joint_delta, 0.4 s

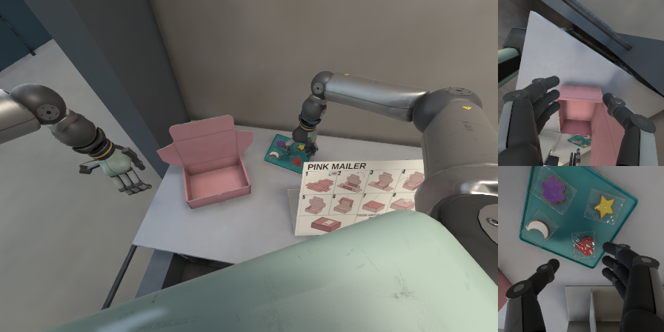R joints 73 54 -89 83 -76 -9 -140, 541 -374 87, 1 0 -100, -20 -98 0, 67, tips 0 -43 145, 23 41 147, 0 41 147, -23 41 146. L joints 96 47 -106 100 -70 8 -38, 532 228 188, -1 -17 -99, 100 -1 -1, 67, tips 0 44 145, 23 -41 147, 0 -41 147, -23 -41 147. Torso joints 801. Base. Head -17 56. Camera 123 -21 735, 53 -16 -83, -30 -96 0

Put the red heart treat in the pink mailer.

R480482491458530499470500t500500500i500500500m500500500r500500500 L500499500499500501500501t500500500i500500500m500500500r500500500 B500500500 E501500
